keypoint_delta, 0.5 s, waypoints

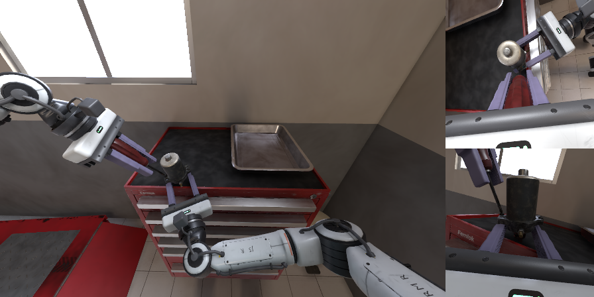R -152 357 375, -38 -15 91, 92 -10 37, 55. L -214 280 329, 45 85 29, 4 30 -95, 32. Camera 389, 0 56 83, 100 0 0

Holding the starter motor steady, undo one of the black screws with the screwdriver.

R499496500509496502490500495 L502505501512482536480525458
